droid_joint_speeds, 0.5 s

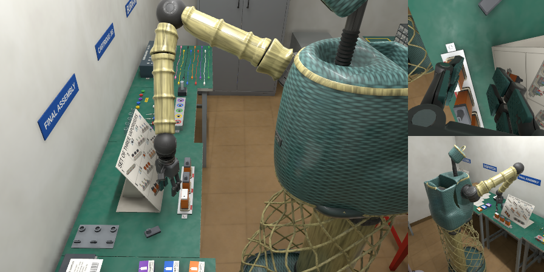R joints 115 25 30 121 -93 -38 32, 572 -137 136, -1 -1 -100, 81 -59 0, 50. Torso joints 811. Base. Camera 535 809 1104, -9 -79 -60, -99 11 0

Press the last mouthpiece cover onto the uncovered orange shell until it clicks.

[-0.23, -0.24, 0.18, -0.36, 0.17, -0.05, 0.60, 0.55, 0.002, 0.000, 0.000, 0.000]
